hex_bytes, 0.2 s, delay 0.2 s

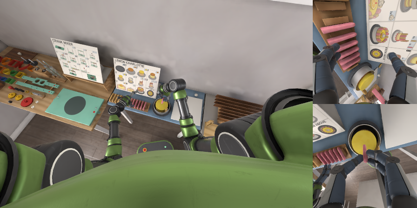R 53 734 389, -2 100 0, 89 2 -46, 5, tips 0 -10 145, 12 12 147, -12 12 146. L -193 828 434, 33 76 57, 36 -65 67, 116, tips 0 67 146, 12 -65 147, -12 -66 147. Base. Camera 933, 0 91 42, 100 0 0

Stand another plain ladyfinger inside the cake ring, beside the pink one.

7FB84584D800800800FFF80080080080080080080080080099D77D8B3ADD83473B13D800800800800800800800800800800800800
